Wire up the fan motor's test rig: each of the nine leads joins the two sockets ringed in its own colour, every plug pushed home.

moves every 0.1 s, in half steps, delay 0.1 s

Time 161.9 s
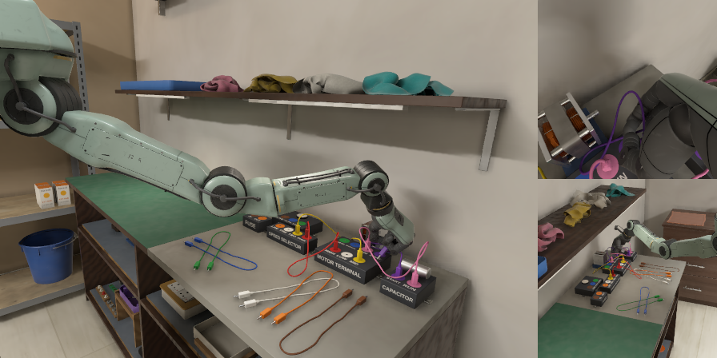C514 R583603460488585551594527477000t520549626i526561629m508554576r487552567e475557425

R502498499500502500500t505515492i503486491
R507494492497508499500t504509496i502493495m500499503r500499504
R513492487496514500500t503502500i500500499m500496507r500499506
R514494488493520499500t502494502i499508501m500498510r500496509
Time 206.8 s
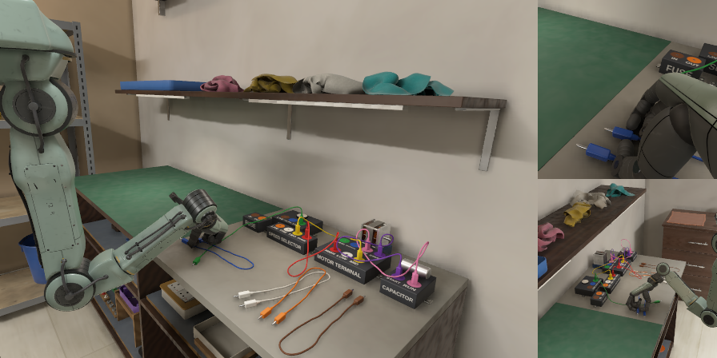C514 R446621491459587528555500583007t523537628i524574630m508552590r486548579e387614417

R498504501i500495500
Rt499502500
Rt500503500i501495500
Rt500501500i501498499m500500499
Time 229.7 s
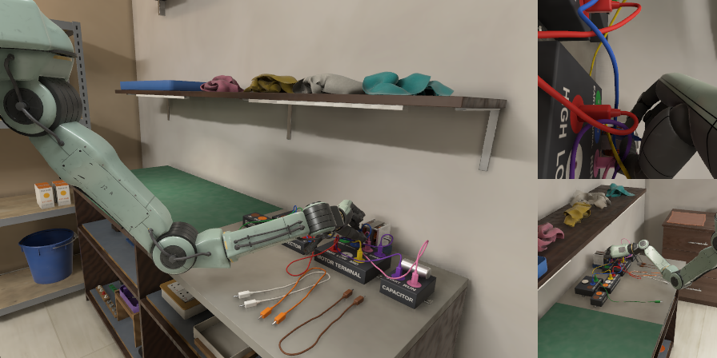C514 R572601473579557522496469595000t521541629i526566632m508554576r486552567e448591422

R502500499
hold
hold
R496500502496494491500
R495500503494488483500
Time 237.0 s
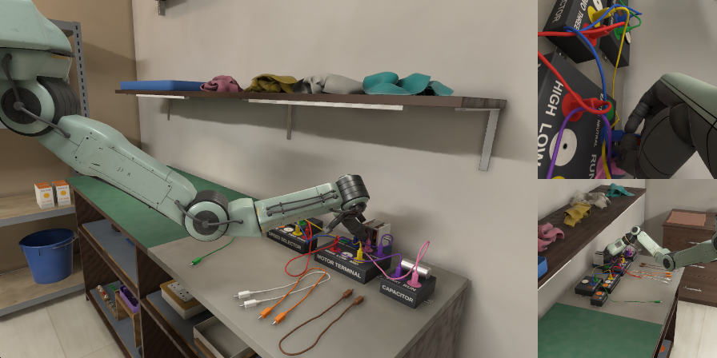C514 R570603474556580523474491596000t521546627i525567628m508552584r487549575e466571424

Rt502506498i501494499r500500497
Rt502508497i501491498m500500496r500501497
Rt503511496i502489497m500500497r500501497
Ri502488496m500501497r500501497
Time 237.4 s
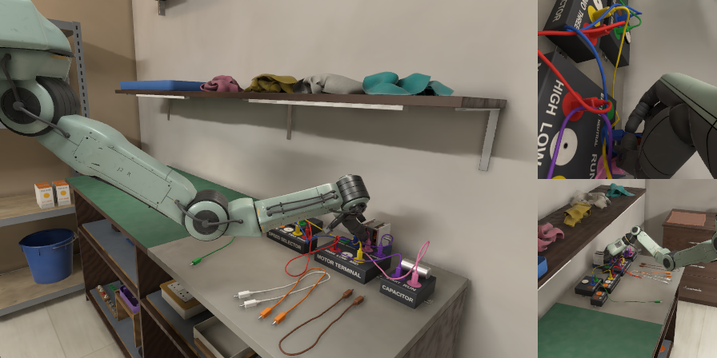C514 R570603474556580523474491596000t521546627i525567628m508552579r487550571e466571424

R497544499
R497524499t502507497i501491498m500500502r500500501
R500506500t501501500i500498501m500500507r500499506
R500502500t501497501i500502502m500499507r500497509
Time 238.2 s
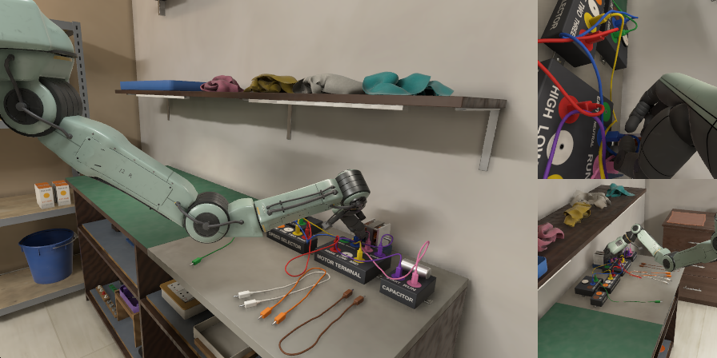C514 R568599473555581522474491596002t522541629i524572631m508552585r487548579e466572424

R461458462505510493500t500496500m500500503
R458468456507514492500m500500503
R455476451510518488500t500501500
R453482447512522487500
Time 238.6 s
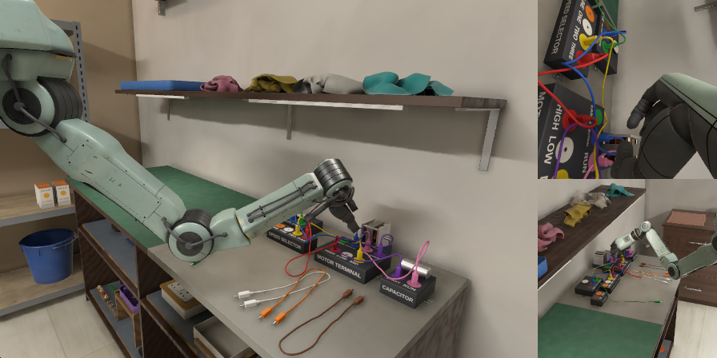C514 R559590464561577520482488598011t522535629i523578631m508552589r487548580e458582420

R448488441514526484500
R444494437517532480500
R443500435516534479500
R445504434516534479500
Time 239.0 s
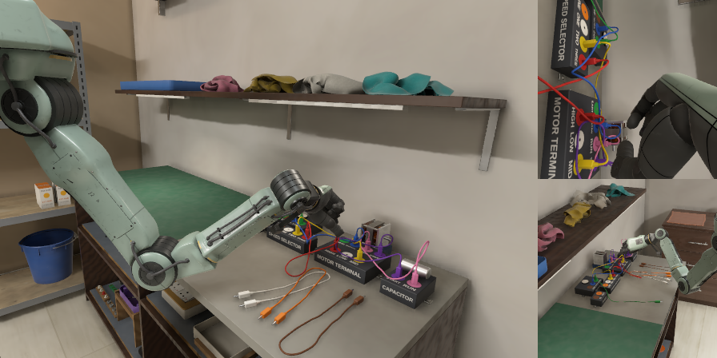C514 R548587450574566514501478598010t522536629i523578631m508552589r487548580e440597415

R444508432518536478500
R443514430518536478500
R442522428516534479500
R443528430514532479500
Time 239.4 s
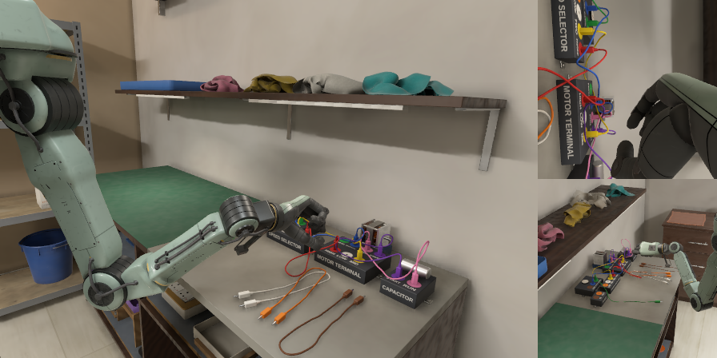C514 R536589435586552501521464591010t522536629i523578631m508552589r487548580e413609413

R453534441512526483500
R463536454507518487500
R482524473504510494500
R496510491
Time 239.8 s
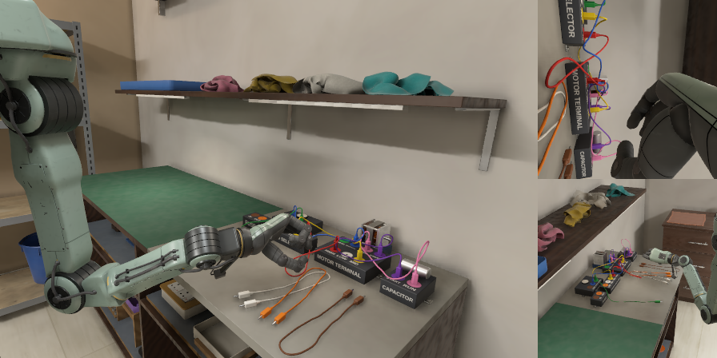C514 R526595423590543490531454583010t522536629i523578631m508552589r487548580e390614415

hold
hold
hold
R500494500
R500486500e500486500
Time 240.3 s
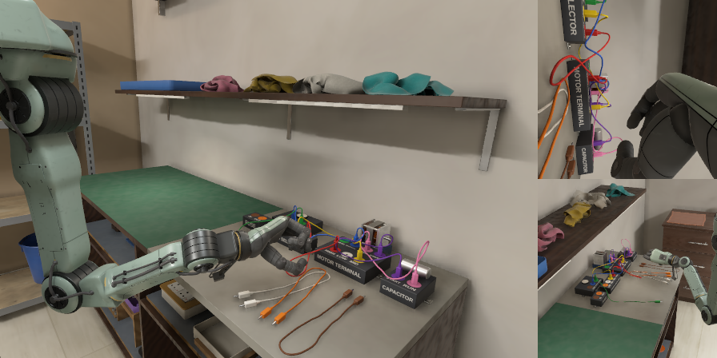C514 R526595423590542489532454583010t522536629i523578631m508552589r487548580e388614415

R500476500e498472501
R500468500e498464501
R500460500e500462500
R500452500e504460500
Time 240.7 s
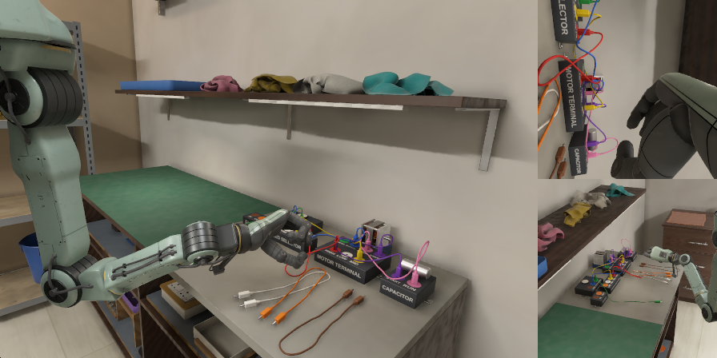C514 R526590423590542489532454583010t522536629i523578631m508552589r487548580e389609415

R500450500e504460500
R500456500e502460499
R500460500e500460500
R500462500e500460500
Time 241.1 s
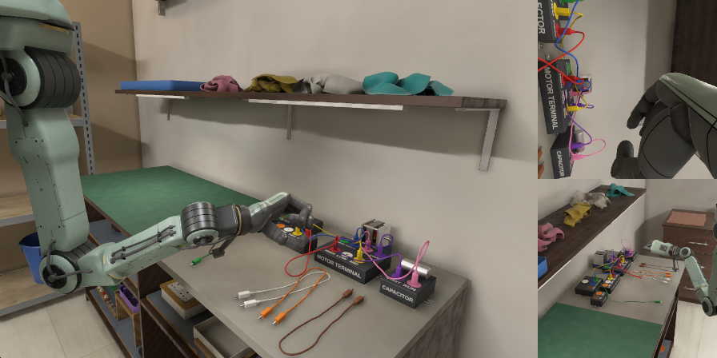C514 R526579423590542489532454583010t522536629i523578631m508552589r487548580e389600415

R500464500e498460501
R500462500e500460500
R500460500e500460500
R500458500e500460500
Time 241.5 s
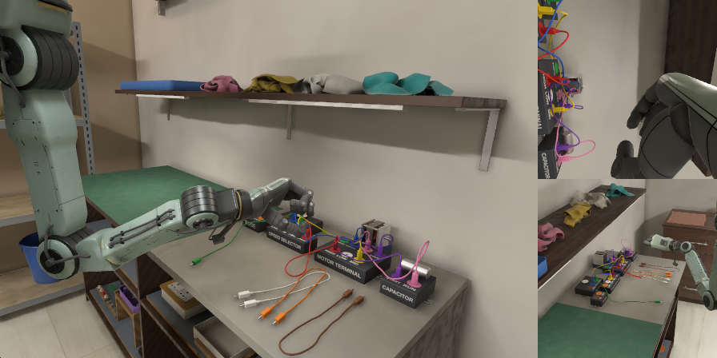C514 R526571423590542489532454583010t522536629i523578631m508552589r487548580e389591415

R500458500e500460500
R500460500e500460500
R500460500e500460500
R500462500e498460501
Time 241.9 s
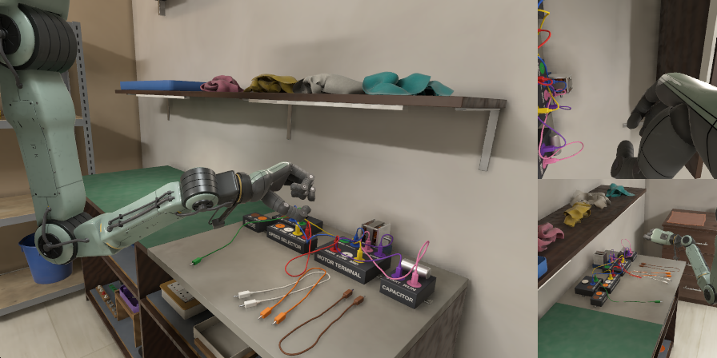C514 R526562423590542489532454583010t522536629i523578631m508552589r487548580e389582415

R500462500e498460501
R500462500e498460501
R500458500e500460500
R500458500e500460500
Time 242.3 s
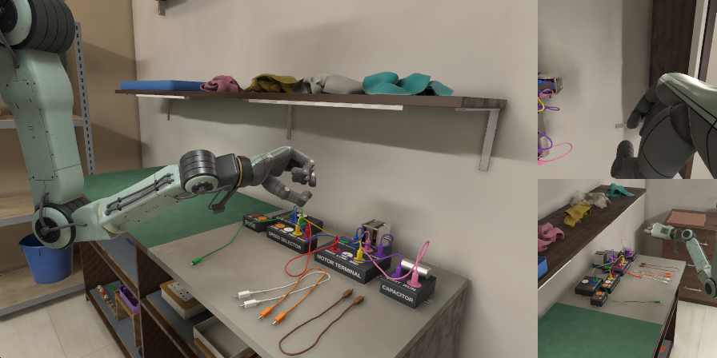C514 R526553423590542489532454583010t522536629i523578631m508552589r487548580e389573415

R500460500e500460500
R500462500e498460501
R500460500e498460501
R500464500e498460501
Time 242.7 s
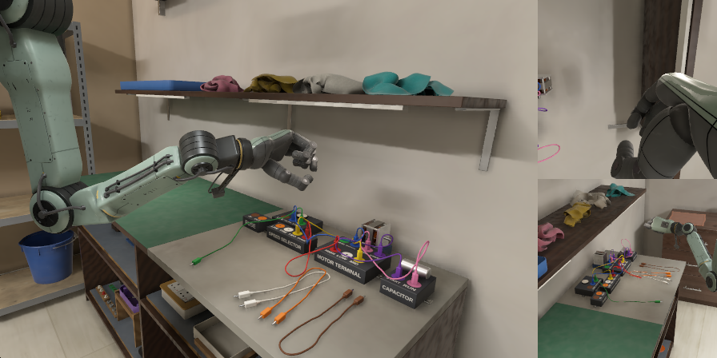C514 R526544423590542489532454583010t522536629i523578631m508552589r487548580e389564415

R500470500e496460500
R500480500e494470501
hold
R498498501
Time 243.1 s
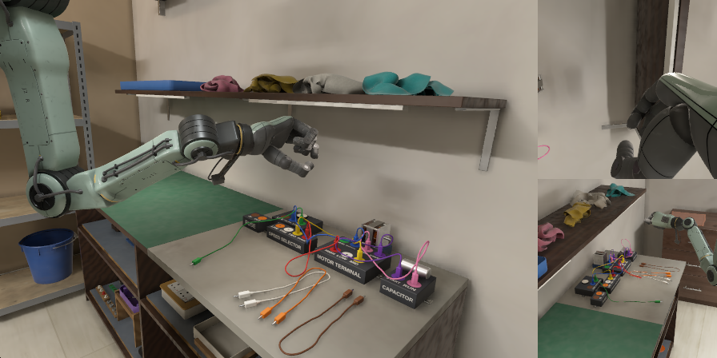C514 R526537422590542489532454583010t522536629i523578631m508552589r487548580e389556415

hold
hold
R502464508500500496500
R503428519501500488500
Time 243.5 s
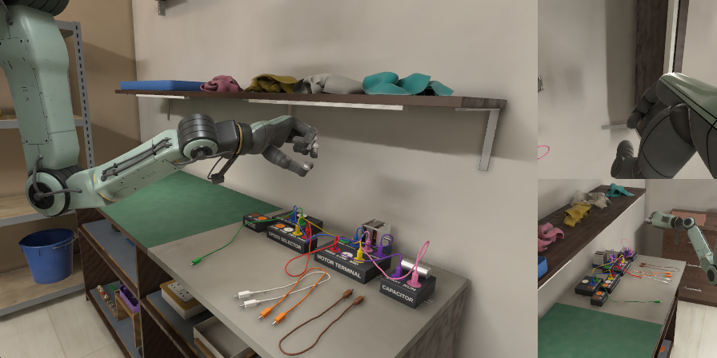C514 R526537423590542489532454583010t522536629i523578631m508552589r487548580e388555415

R501404529503498483500
R501392538504496478500
R501386542507496474500
R498388546508494471500
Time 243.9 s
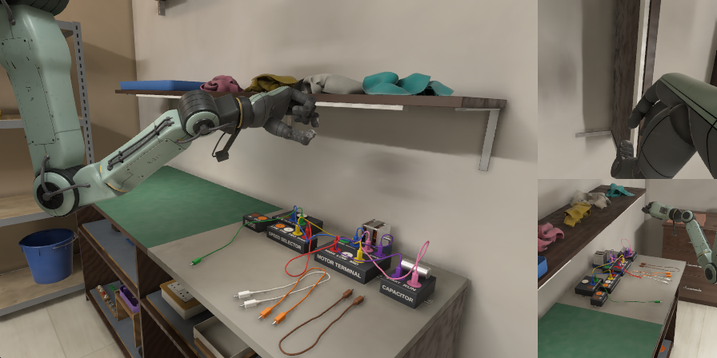C514 R527517429595531491525449582010t522536629i523578631m508552589r487548580e393555415

R493390548507494470500
R489392550511494468500
R486394552514494466500
R481394552516494465500
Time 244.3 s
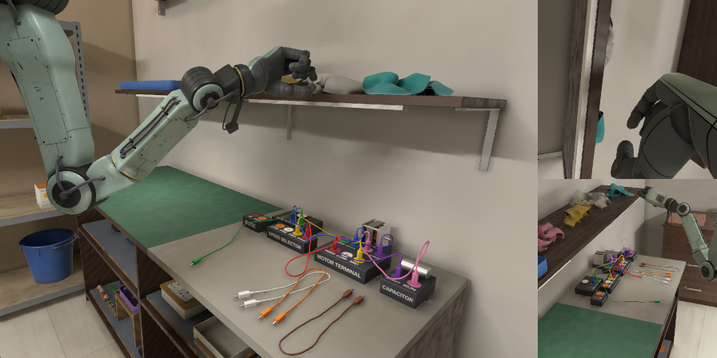C514 R526492439599510496509440579010t522536629i523578631m508552589r487548580e400554416

R477392547519498462500
R475396539521506461500
R475416526520514463500
R475436513519522466500
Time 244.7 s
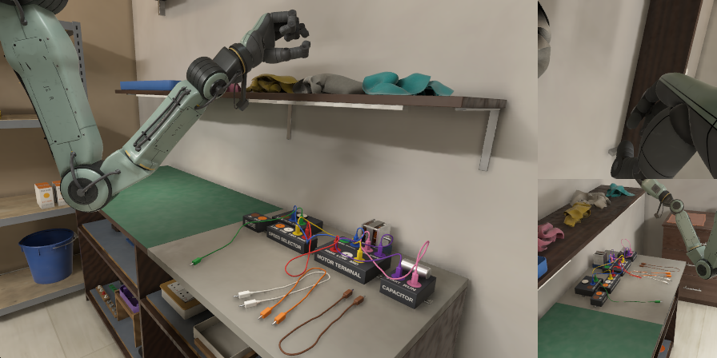C514 R521467449598483496491429570010t522536629i523578631m508552589r487548580e405553419

R476446505521526470500
R476464501525524479500
R478488496532522488500
R480506492538522495500
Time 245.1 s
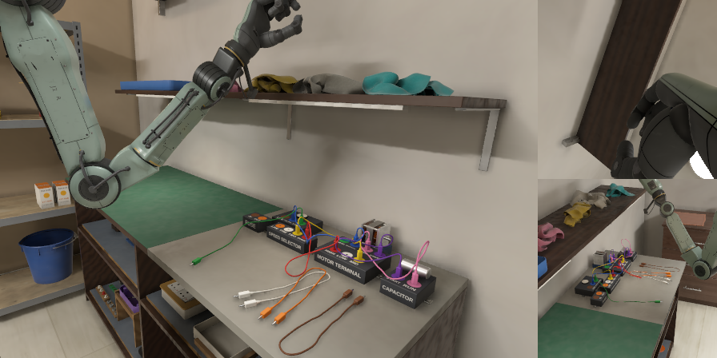C514 R515454450590464475485421560010t522536629i523578631m508552589r487548580e405553423

R487532491538522504500
R492564488541522515500
R496590491539522525500
R497606499534520532500
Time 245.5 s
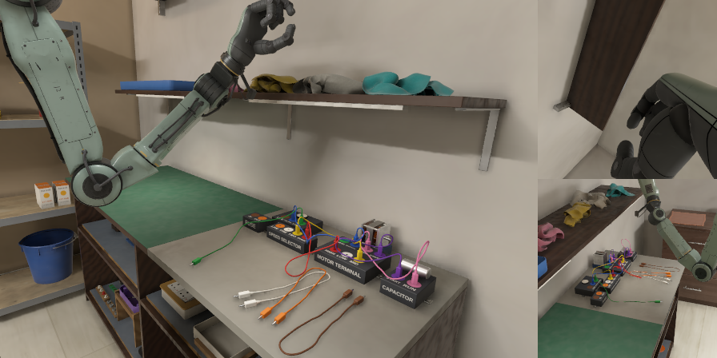C514 R512462447585478452496407535010t522536629i523578631m508552589r487548580e402553426

R498614505527518536500
R495618512521516538500
R490616516515512539500
R487616518513510540500
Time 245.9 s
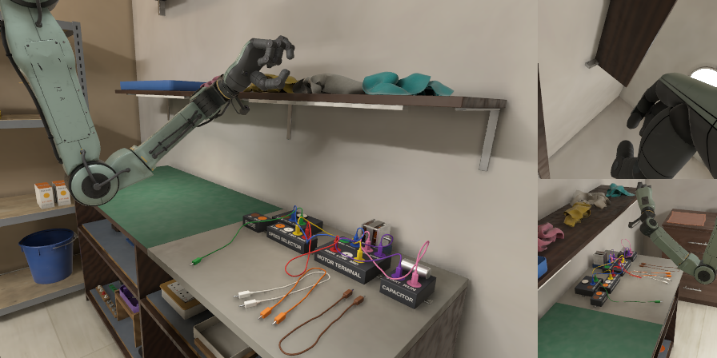C514 R511488447579511439524404514010t522536629i523578631m508552589r487548580e398554428

R480614519511510539500
R475612521508508538500
R471610523506506539500
R466610521504506538500
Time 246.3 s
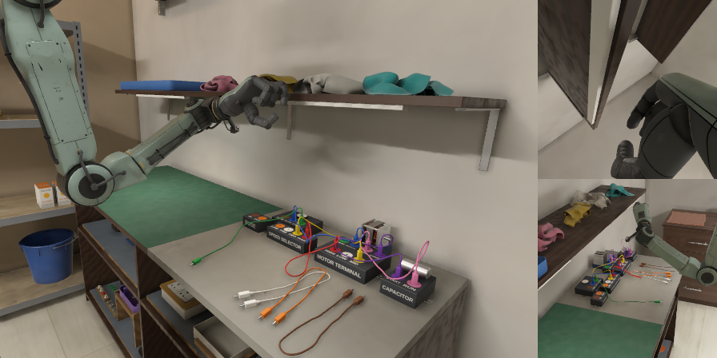C514 R506515451567537436551414504010t522536629i523578631m508552589r487548580e395554427

R463610521504506538500
R459608521501506538500
R453606519499506538500
R450606516498504537500
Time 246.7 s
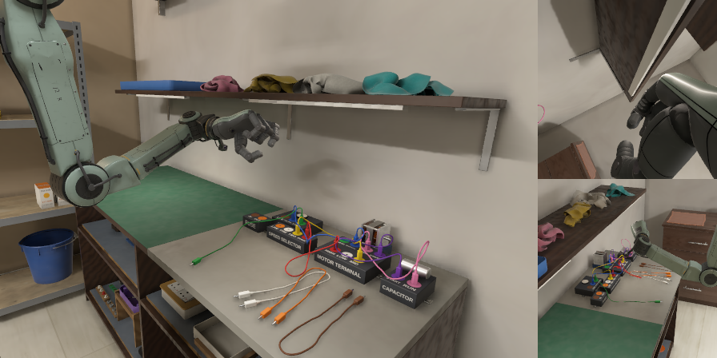C514 R497541456551555434574432500010t522536629i523578631m508552589r487548580e392555426

R445604514498504537500
R441602512496506538500
R439602508494504537500
R436602505493504535500
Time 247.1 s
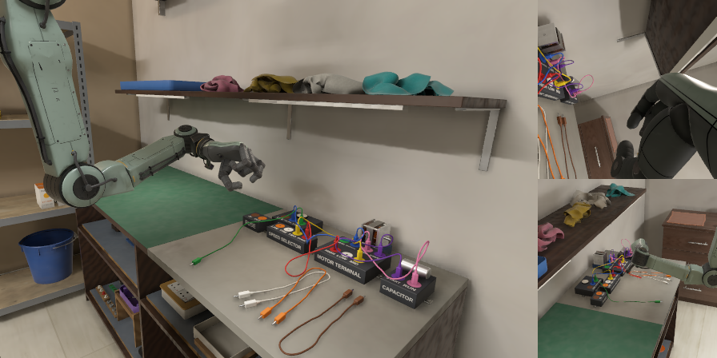C514 R484565459532565431589455499010t522536629i523578631m508552589r487548580e390555425

R434598502492506533500
R432598498489506532500
R431598492487506533500
R429598488487506531500
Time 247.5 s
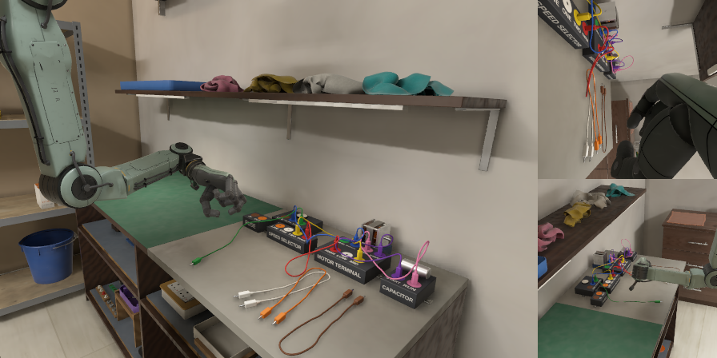C514 R468587459513565425598478498010t522536629i523578631m508552589r487548580e389555424

R436592488488506526500
R451578487490506521500
R470556490494504514500
R487526496
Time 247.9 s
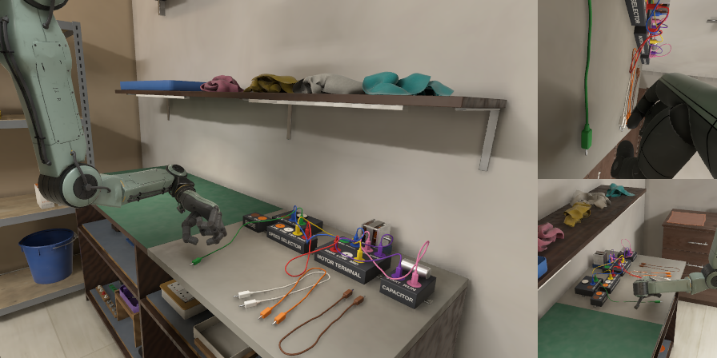C514 R453607456498558418600497495010t522536629i523578631m508552589r487548580e388555425

hold
hold
hold
hold
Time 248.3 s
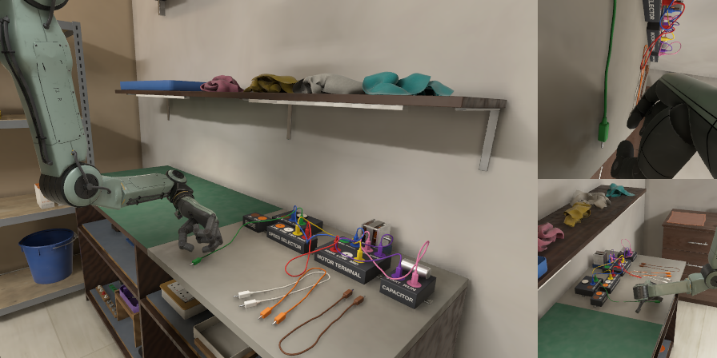C514 R452611455496557418600500495010t522536629i523578631m508552589r487548580e388555425

hold
R503498501
hold
hold
hold
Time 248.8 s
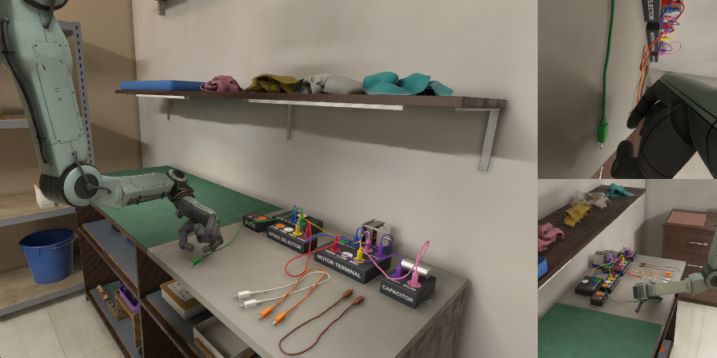C514 R452610455496557418600500495010t522536629i523578631m508552589r487548580e388555426

R499524498
R498546496502498499500
R499542498
R498530501t500501500i500498500
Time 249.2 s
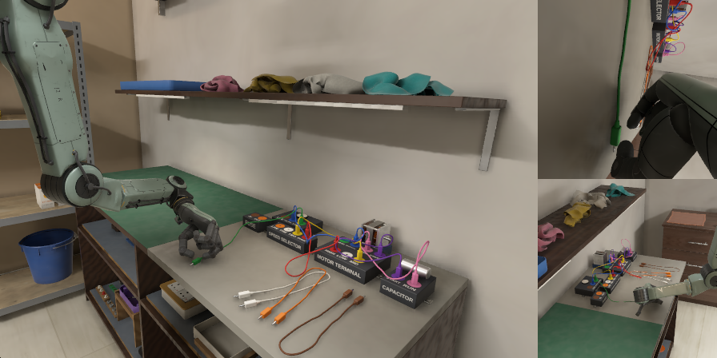C514 R452617455496557418600500495010t522536629i523578631m508552589r487548580e389555426

R500516500t500504500i501495500
Ri501495500
Ri501494500
Rt500502500i501494499
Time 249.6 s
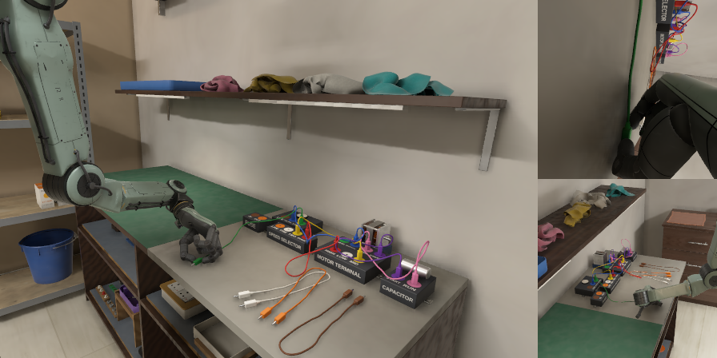C514 R452619455497558418600499496006t522539629i524575631m508552589r487548580e389555427

Ri501494499
Ri501494499
Rt500503500i501494500
Ri501494500
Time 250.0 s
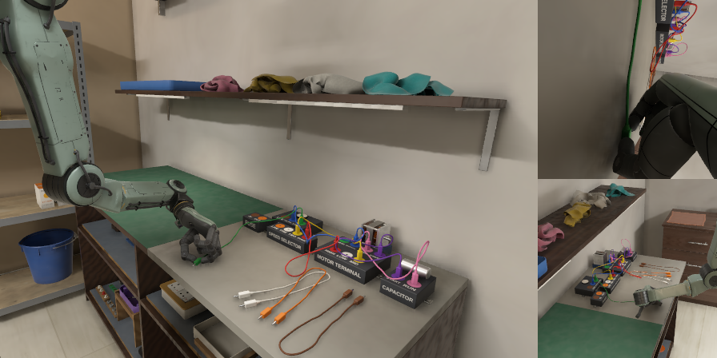C514 R452619455497558419600499495003t522540629i524571631m508552589r487548580e389555427

Rt500499499i500499499
Rt500503498i501496497m500500499r500501498
Rt501507496i502492495m500500496r500500496
Rt501510496i502489495
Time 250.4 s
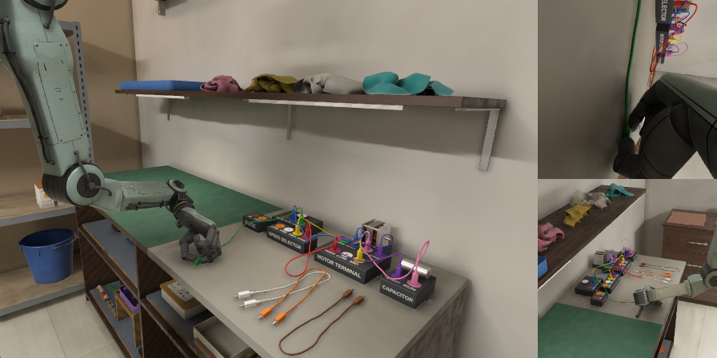C514 R452619455497558419600499495001t522541628i524570630m508552589r487548579e389555427

Rt501508496m500500496r500500496
Rt501509496m500500496r500500497
Rm500500496r500500497
Rt502509496m500500496r500500497
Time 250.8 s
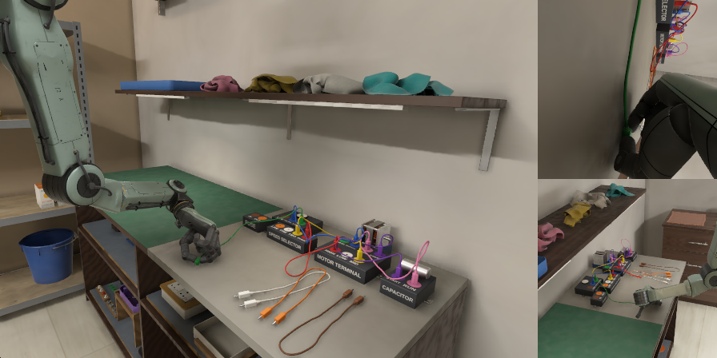C514 R452619455497558419600499495000t522542628i524569630m508552583r487548574e389555427

R500498500m500500496r500501497
R513474507504502498500
R531444513510506493500t502508496i502492496m500500497r500501497
R550420520522518482500t501505498i501495498m500501497r500501497
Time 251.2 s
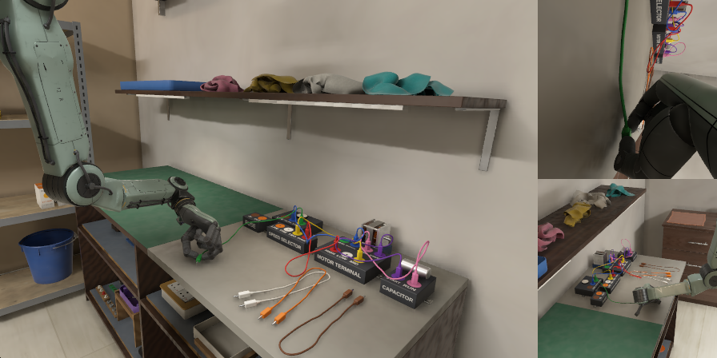C514 R454615456497560420600498494000t522542628i524569630m508552579r487549571e389555427

R564408520535528471500
R568410520541532466500m500501498r500501498
R564416517544534462500t501506497m500501499r500502499
R561424514544536462500i501494497
